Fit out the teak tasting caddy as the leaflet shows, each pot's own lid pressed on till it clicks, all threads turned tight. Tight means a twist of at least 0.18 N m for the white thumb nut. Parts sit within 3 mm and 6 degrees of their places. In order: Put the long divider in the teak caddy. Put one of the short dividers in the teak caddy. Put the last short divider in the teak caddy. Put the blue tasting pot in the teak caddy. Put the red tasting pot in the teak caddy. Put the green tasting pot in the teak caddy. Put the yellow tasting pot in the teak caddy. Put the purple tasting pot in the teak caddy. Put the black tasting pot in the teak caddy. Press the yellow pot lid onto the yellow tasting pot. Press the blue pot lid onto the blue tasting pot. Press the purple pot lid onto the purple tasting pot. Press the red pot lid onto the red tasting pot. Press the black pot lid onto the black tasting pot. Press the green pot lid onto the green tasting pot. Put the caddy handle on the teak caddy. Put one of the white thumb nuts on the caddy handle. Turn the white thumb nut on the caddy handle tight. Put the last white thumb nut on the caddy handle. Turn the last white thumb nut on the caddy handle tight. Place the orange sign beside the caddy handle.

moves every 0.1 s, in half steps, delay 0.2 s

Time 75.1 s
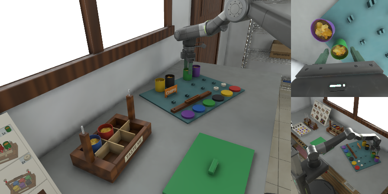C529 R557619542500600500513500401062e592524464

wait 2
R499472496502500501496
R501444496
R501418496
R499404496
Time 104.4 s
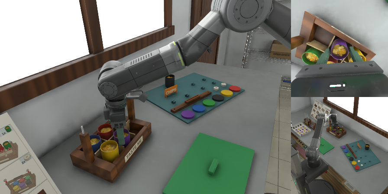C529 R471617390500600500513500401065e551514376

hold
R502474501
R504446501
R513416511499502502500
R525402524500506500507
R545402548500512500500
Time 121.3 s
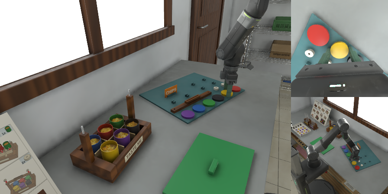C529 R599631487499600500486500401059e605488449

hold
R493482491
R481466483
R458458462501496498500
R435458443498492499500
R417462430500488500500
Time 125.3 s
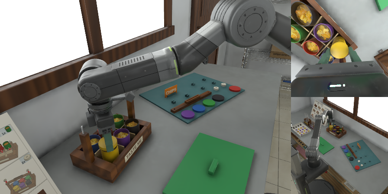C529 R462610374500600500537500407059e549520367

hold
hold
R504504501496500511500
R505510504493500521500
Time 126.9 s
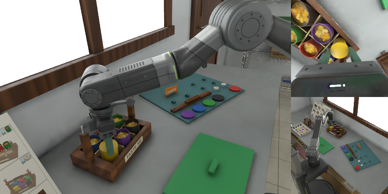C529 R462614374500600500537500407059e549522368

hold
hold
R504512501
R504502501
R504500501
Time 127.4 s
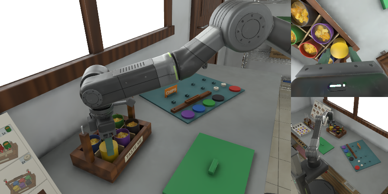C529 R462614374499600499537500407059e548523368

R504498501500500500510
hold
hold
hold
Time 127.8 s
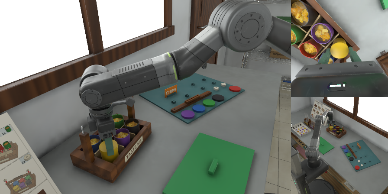C529 R462614374500600499537499407059e549522368

hold
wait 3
R506480502
R513462507
R532462524502504501500
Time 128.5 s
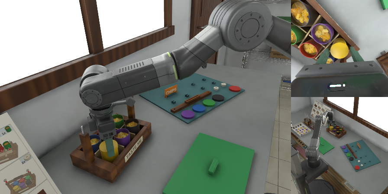C529 R462614374500600500537500407069e549521368

R554474545500510500507
R575484563500514500500
R591490577500514500500
R598496582500514500500
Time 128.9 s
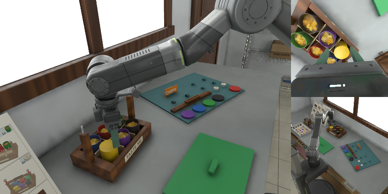C529 R468608379500600500534500406069e553511370

R600502582500516500500
R601506581501516498500
R600508582501516498500
R600510582500514500500
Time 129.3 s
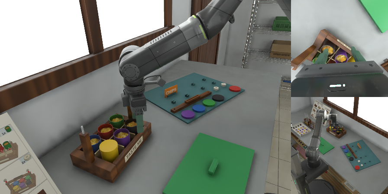C529 R488608396499600500523500403076e562494380

R600512582500514500500
R600514582501516498500
R598516582501516498500
R598518582500514500500
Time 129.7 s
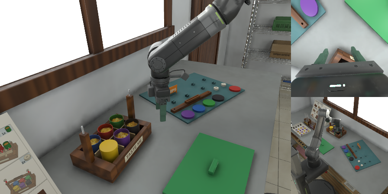C529 R512611416500600500510500401076e571484393

R598520582500514500500
R598524582502516501500
R595526579503516499500
R591530573501514498500
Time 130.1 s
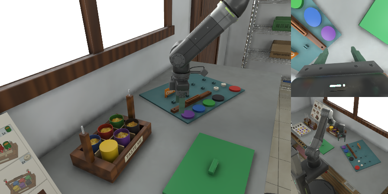C529 R533615434500600499499499400076e578481405

R581534565500514500500
R559534549500510500500
R537530528501506498500
R517518512
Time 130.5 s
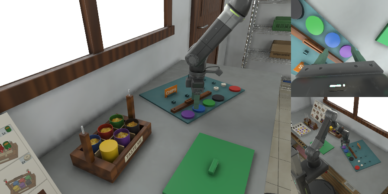C529 R549621448500600500489500401076e581482414

hold
hold
hold
hold
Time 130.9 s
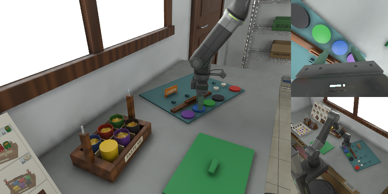C529 R554625452500600500486500401076e580484419

hold
R499500497
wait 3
R503506499
R503516499
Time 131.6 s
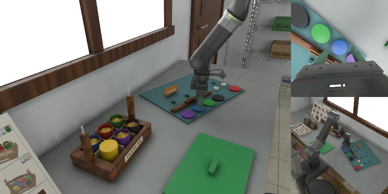C529 R554626452500600500486500401076e580484419

R503522499
R501522498
R503516499
R502508501
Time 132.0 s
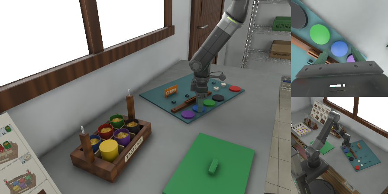C529 R554629452500600500486500401076e578487420

hold
hold
R501498498499500502460
R501498498499500502460
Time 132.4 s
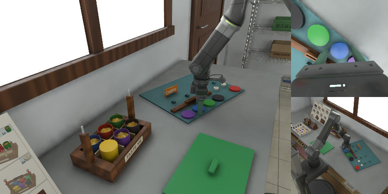C529 R554631452500600500486500401076e577488420

R501500498502500501460
hold
R503498499500500500500
R502498501500500500460
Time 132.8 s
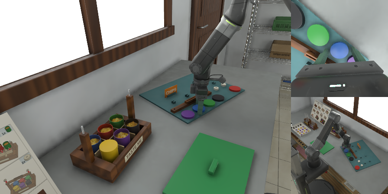C529 R554631452500600500486500401076e577488420

R502498501500500500490
R501498498500500500490
R501498498500500500490
hold
hold
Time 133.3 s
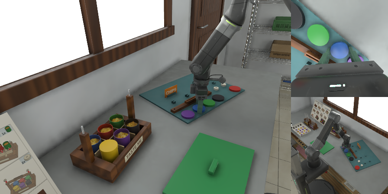C529 R554631452500600500486500401059e577488420

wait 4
R497476497500502500500
R487448493500506500500
R460426486500516500500
R436416477500528500500
R415412470500536500500
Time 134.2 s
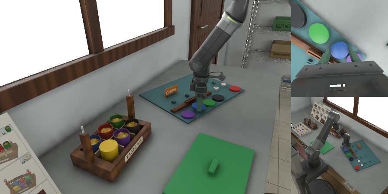C529 R553626451500600500484500401059e579485418

R404416466500540500500
R396422463500540500500
R393426462499540502500
R391430461499542502500
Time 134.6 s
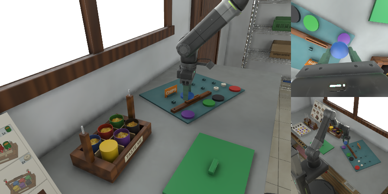C529 R535608445500600500460501408059e582478408

R391436459499544502500
R390440458500544500500
R387442460500542500500
R384446461499544502500
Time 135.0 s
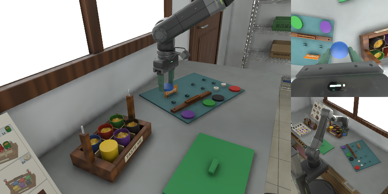C529 R508591436500600500431500428059e575481399

R385452459499546502500
R395464462499544502500
R411480468499538502500
R442502479499526502500
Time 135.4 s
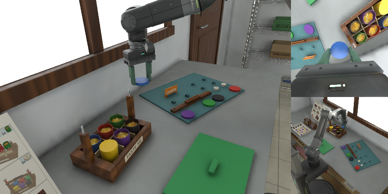C529 R483580427501600500411501455059e564494394

R468518489499514502500
R489514496
hold
R504498501
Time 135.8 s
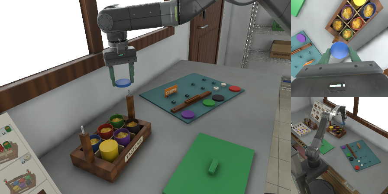C529 R472582423500600500404500471059e557503393

hold
hold
hold
R506498502
hold
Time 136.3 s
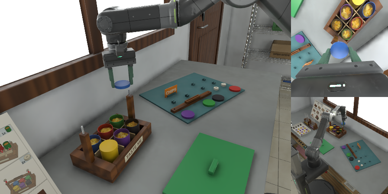C529 R471582423500600500404500470059e557503393

hold
hold
B500501500
B500508500
R502498501 B500521500
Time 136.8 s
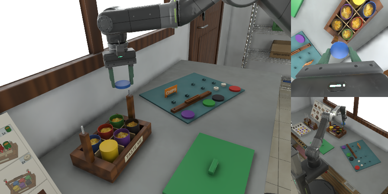C529 R472582423500600500404500470059e558503393

B499536499
B499548499
B499556499
B499559499
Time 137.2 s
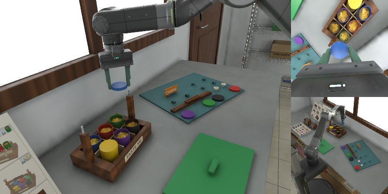C529 R466582414500600499404500471059e550503382

B499557499
B499552500
B499543500
B499530499
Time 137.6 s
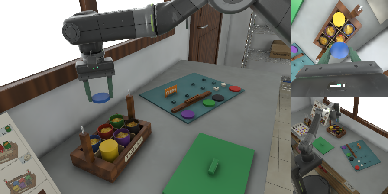C529 R453582393500600500404500471059e537503361

B500515499
hold
hold
hold
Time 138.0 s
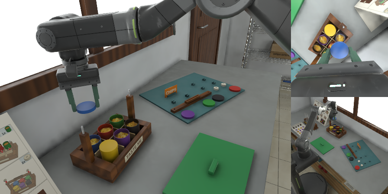C529 R447582384500600500404500471059e533503354

R501498496
hold
hold
hold
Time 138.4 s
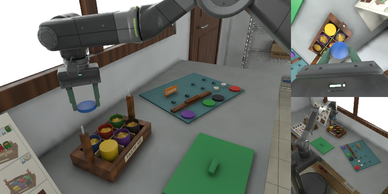C529 R448582384500600500404500471059e533503354

R503518499
R500542494
R499564491
R500574494
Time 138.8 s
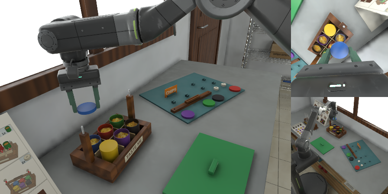C529 R447585384500600500404500471059e533503354

R501580496
R503578499
R503564499
R504546501
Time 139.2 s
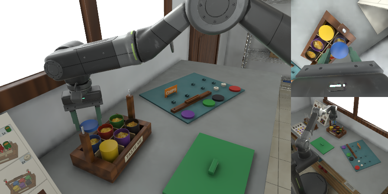C529 R447603383500600500404500471059e529511354

R504522501
R502504501
hold
hold
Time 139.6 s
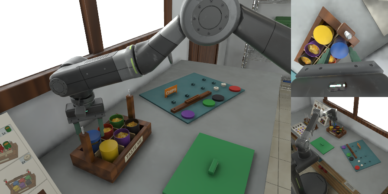C529 R447610383500600500404500471059e527514354

R501504503490500499500
R501508504480500495500
R502510505485500495500
R502506501
R504502495
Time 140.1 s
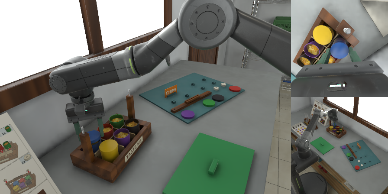C529 R446611383502600491404500471059e526519358

R506500494
R504500495509500503500
R503502497519500507500
R503504499515500505500
